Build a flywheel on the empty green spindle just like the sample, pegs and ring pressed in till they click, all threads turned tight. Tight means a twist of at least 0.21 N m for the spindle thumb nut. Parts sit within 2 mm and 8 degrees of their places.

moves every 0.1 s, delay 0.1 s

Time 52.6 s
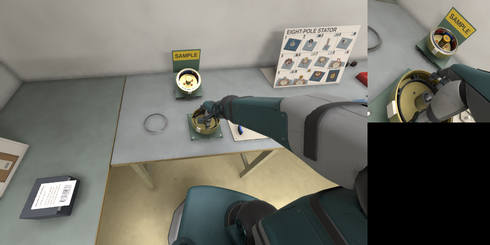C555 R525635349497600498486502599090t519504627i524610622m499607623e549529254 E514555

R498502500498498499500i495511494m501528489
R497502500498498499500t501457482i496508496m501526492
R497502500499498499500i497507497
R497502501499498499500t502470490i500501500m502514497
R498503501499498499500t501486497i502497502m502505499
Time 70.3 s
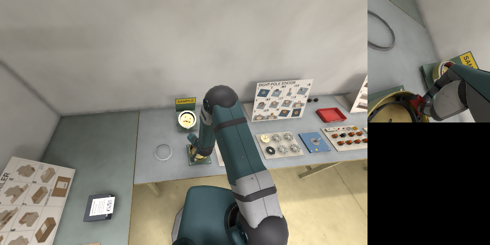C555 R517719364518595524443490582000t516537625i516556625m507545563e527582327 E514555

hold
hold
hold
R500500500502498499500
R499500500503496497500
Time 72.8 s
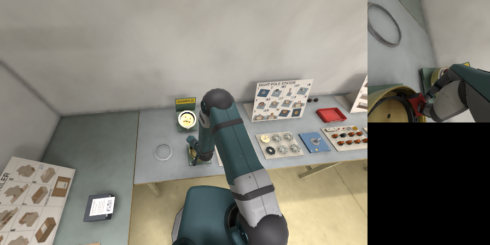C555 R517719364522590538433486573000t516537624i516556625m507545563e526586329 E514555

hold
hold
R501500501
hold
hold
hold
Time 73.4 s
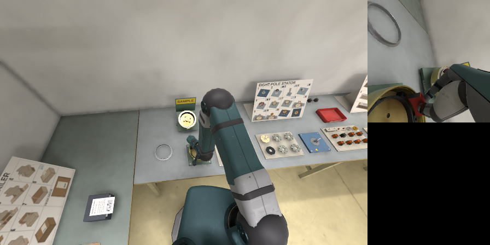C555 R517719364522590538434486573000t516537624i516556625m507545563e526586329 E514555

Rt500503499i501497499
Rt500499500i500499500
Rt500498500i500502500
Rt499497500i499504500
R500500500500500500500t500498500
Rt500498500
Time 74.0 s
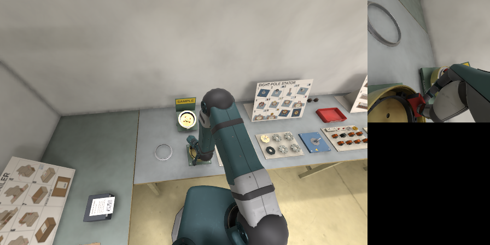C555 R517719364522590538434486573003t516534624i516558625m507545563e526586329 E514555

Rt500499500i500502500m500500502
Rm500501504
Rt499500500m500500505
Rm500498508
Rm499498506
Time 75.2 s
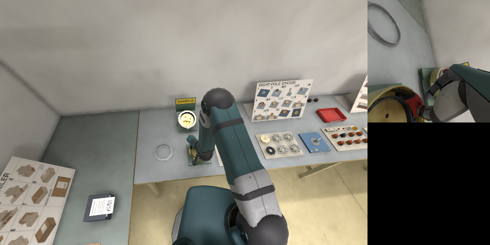C555 R517717364522590538434486573007t515531624i515562625m506543574e526584328 E514555

R500493500
hold
hold
hold
R504500501497508507500
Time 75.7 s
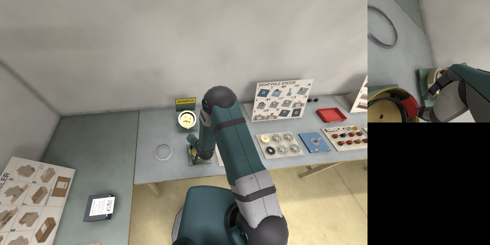C555 R517715364522590538434486573007t515531624i515563625m506543574e527582327 E514555

R507499503494516515500
R510499505493522521500
R511500506493524522500
R508503504494519517500
R506506502496512511500
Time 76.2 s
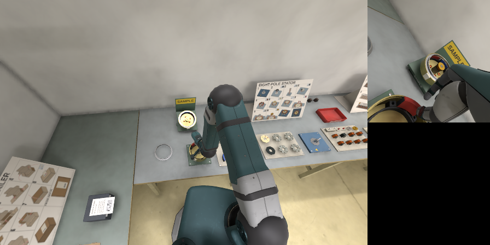C555 R520716366502597522469479593007t515531624i515563626m506543574e531582328 E514555

R503509501499506505500
R501510500t500505500i501495500
R501506500
R501502500i501494500
Rt500504500i500494500
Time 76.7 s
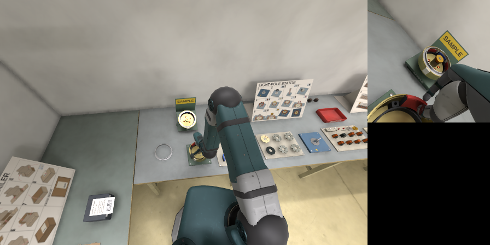C555 R521719366499598521475479594001t515534624i516558626m506543574e532586330 E514555

Rt500499500i500495500
Ri501494500
Rt500504499i501496498
Rt500509497i501493497m500500497
Rt501512497i501493497
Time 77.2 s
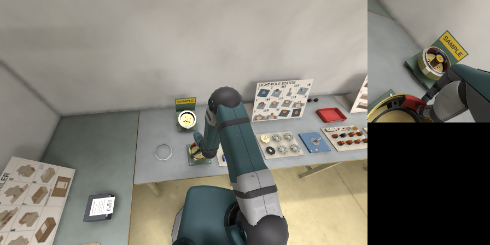C555 R521719366499598521475479594000t515534624i516554625m506543574e532586330 E514555

Rm500500497
Rm500500497
Ri502492497m500500497
Rt501509497m500500497
hold
R500498501i501492497m500500497
R501496501
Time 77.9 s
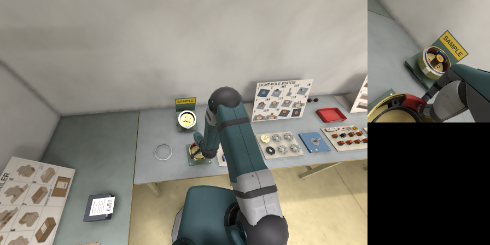C555 R521719366499598521475479594000t516535624i517554625m506544567e532585330 E514555

R501492501
R500489501t500510497m500500497
R500488501
R500488500
R500488500m500501499
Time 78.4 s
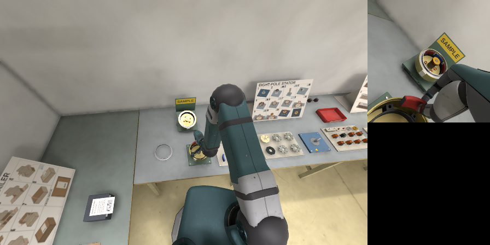C555 R521714366499598522475479594000t515535624i517554625m506544564e533580328 E514555

R500489500
R500489500
R500490499
R500493500
hold
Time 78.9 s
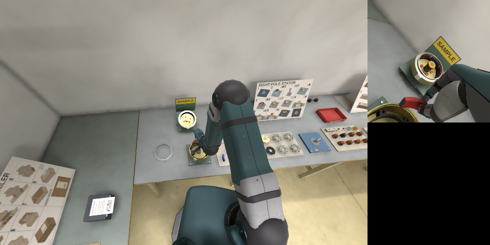C555 R521709366499598522475479594000t515536624i517554625m506545563e533575326 E514555

R500499500t503509497
hold
hold
hold
R501499500500501501500
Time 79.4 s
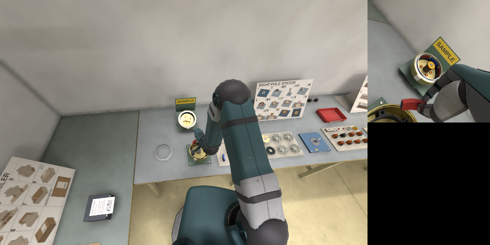C555 R521709366499598521475479594000t516536624i517554625m506545563e533575326 E514555

R508493498499505503500
R517486497498508505500
R523484496498511506500
R525487495498513507500
R526491495498514508500
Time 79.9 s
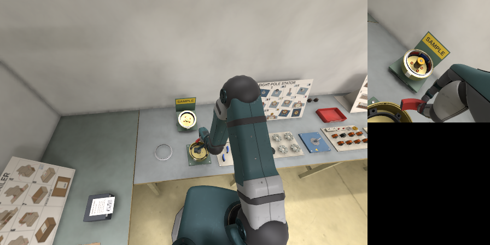C555 R529703364494598519492480598000t516536624i517554625m506545563e539569323 E514555

R527494495498514508500
R529497494498515508500
R530499494498515508500
R529501495499515508500
R529502495499515508500
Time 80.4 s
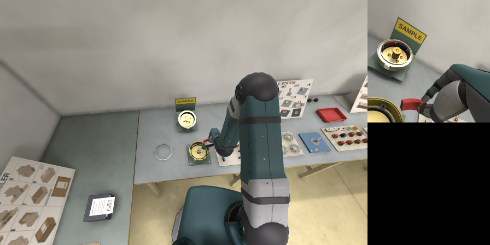C555 R543702362484597519521484596000t516536624i517554625m506545563e549568323 E514555

R529504494499515508500
R529505493500515508500
R529508494500515507500
R528511494500515507500
R526513495500514507500
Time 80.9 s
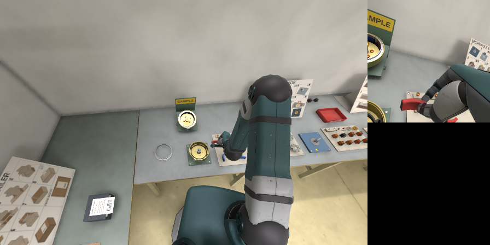C555 R557705359476594524549490587000t516536624i517554625m506545563e559572325 E514555

R524515494500513506500
R521517495500511505500
R517518496501509504500
R511519498501506503500
R506519498500503501500
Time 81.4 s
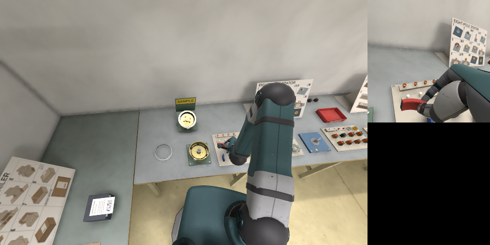C555 R566714357472591530564495577000t516536624i517554625m506545563e567581328 E514555

R503518499
R501518499
R501517500
R501515500
R500509500
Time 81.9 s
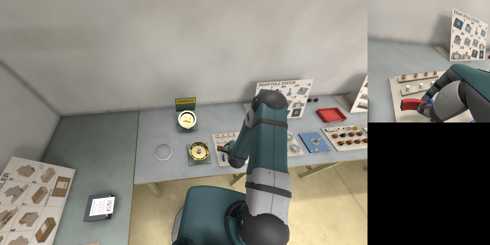C555 R567723357473591530565495576000t516536624i517554625m506545563e569591331 E514555

R500504500
hold
hold
hold
R500503499
R500507499501501501500
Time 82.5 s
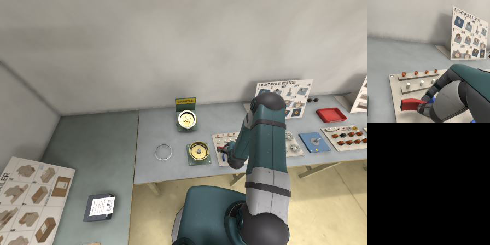C555 R567725357473591530565495576000t516536624i517554625m506545563e569593332 E514555

R500509500
R500509500
R500509500500501501500
R500508499
R500505499
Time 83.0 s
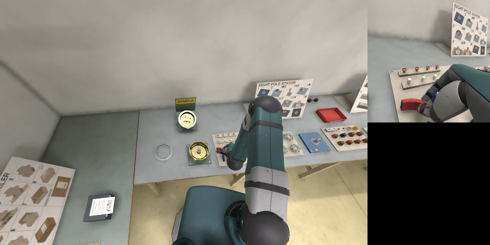C555 R567730356472591531566495575000t516536624i517554625m506545563e569598333 E514555

R500502500501500500500
hold
R500500500
Rt502507498i500494498
Rt501502499i500498499
Rt500499500i500501500
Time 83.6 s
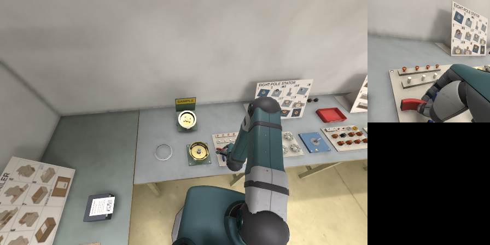C555 R567730356472591532566495575000t516536624i516554625m506545563e569599333 E514555

Rt500497500i500503500
Rt500495500i500505500
Rt500494500i499508500m500500502
Rt500497500m500499507
Ri499504500m500499505
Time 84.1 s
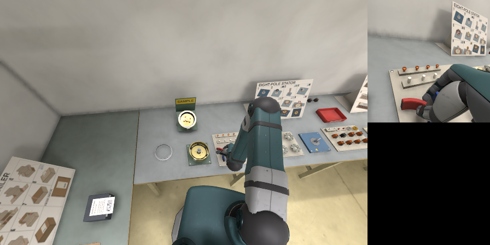C555 R567730356472591532566495575008t516530624i516561625m506545564e569599333 E514555

R500499500m500498505
R500492500m500499504
R500484500
R500483500
R500486500m500501502
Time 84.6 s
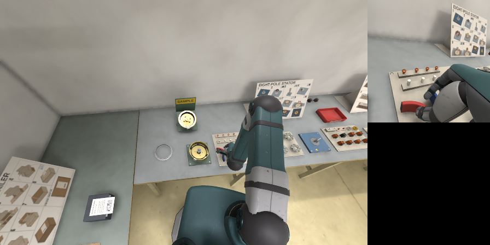C555 R567726356472591532566495575008t516530624i516564625m506542572e569594332 E514555

R500491500
Rm500501502
R500499500
hold
hold
R505490499503505503500t499496501i499504500
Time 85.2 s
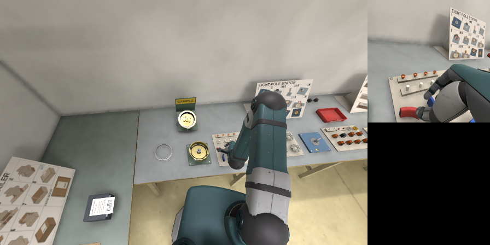C555 R567723356472591532566495575009t516530624i516564625m506544574e569591331 E514555

R511483497508511506500
R520490494514518511500
R525504492518523515500t500499500
R521516493516519513500i500501500
R513520496510511508500
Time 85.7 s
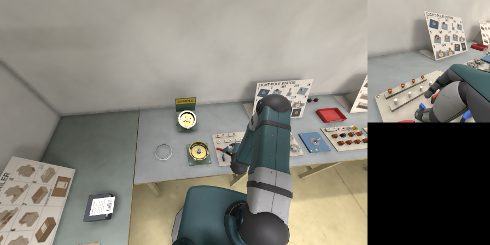C555 R575720355469576557585495553014t515526625i515567625m506544574e577601331 E514555

R506515498505505503500
R503507499
hold
hold
hold
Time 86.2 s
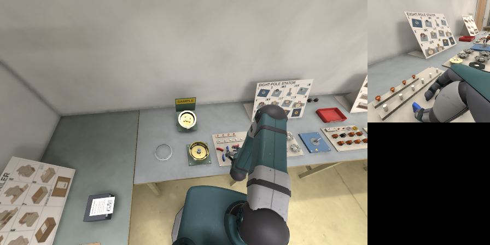C555 R577724355470571564588495547014t515526625i515568625m506544574e578607331 E514555

R497505505500499500500
R495511509500498500500
R496514507
R499513503t500506500i500495500
R500508501
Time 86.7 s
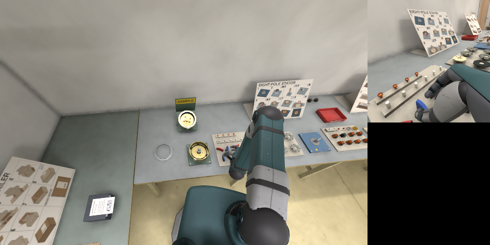C555 R576729357469571564587495548014t515526625i515568625m506544574e577612332 E514555

Ri500495500
Rt500505500i501494500
Rt500505500i501495500
Rt500505500i501494500
Rt500505500i501494500
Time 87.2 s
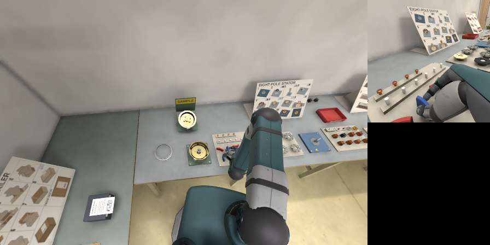C555 R576730357469571564587495548002t515535625i516560626m506544574e577612332 E514555

Ri500496500
Rt500504498i500496498m500500499
Rt501508497i501493497m500500497
R500500500499499500500i501493497
R500499501493496496500t501508497i501492497m500500497
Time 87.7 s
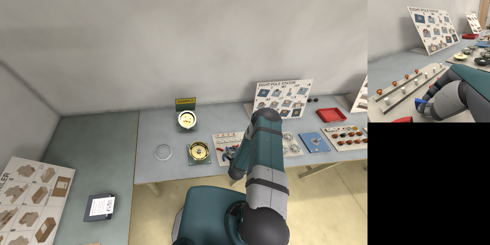C555 R576730357469571563587495548000t515537624i516557625m506544572e577612332 E514555

R500498502487492492500t501508498m500500497
R500498503485489490500m500500497
R499498503485488490500m500500497
R499498503486487490500
R499498503489488491500m500500497
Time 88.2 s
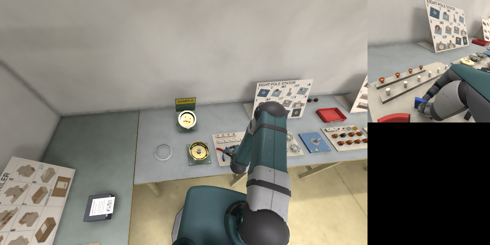C555 R576730358472587541577496563000t515537624i516556625m507544568e576600331 E514555

R500499501497496497500
R500500499504505504500
R500501498505506505500i501493498m500500497
hold
hold
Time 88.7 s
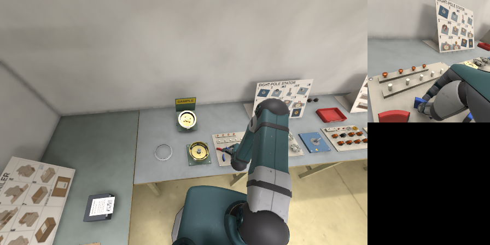C555 R576730358472588539576496565000t515537624i516556625m507544565e576600331 E514555

hold
R500487500
R497474501500499500500
R484468503500496500500
R470470506500492500500
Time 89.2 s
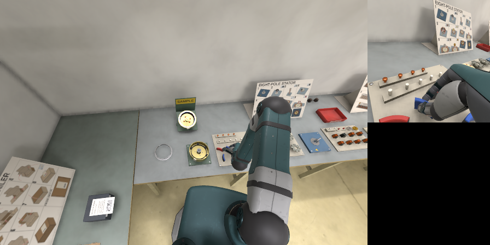C555 R575723358471588539575496566000t515538624i516557625m507544563e573591330 E514555

R459475508500489500500
R452482507500488500500
R448486506500487501500
R447489505500487501500
R446492505500486501500
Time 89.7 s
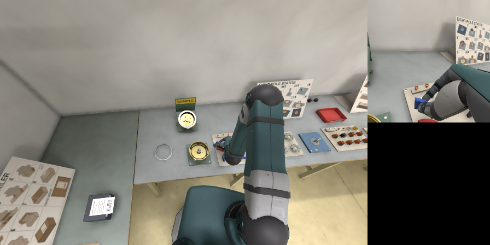C555 R552712361464588532560496580000t515538624i516557625m507544563e555581330 E514555

R448497506500487501500
R459506505501490501500
R473514503501493500500
R487517502
R495515503
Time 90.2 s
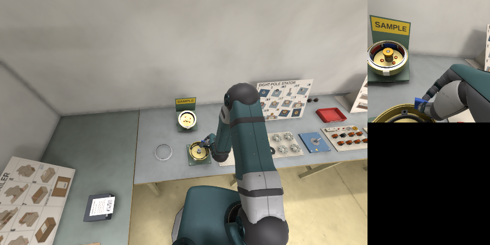C555 R532715363459588525545495589000t515538624i516557625m507544563e543585331 E514555

R500510503
R502505504500501500500
R502502503
hold
hold
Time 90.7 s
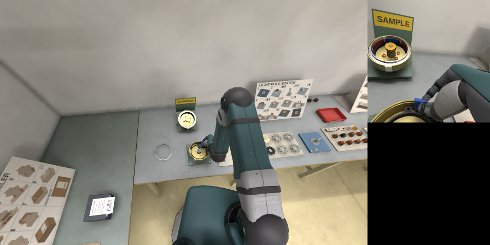C555 R532719365459587525545496589000t515538624i516556625m507544563e543588332 E514555

R501500500502501501500
R501500500504501502500
R501500500504501502500
R500500500504501502500
hold
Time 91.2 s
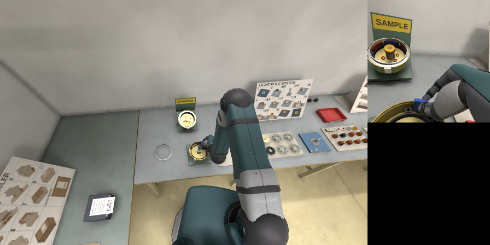C555 R532719365457585530547492588000t515538624i516556625m507544563e543591333 E514555

R500501499
hold
hold
hold
hold
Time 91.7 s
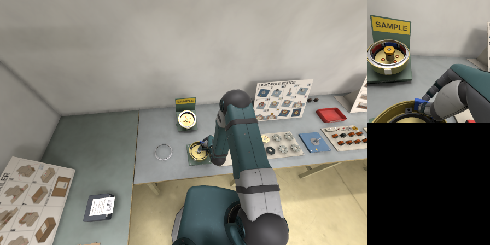C555 R532719364457584532547492588000t515538624i516556625m507544563e543591333 E514555

R500500501
hold
Rt503508498m500501499
hold
hold
Rt501504499i500496499
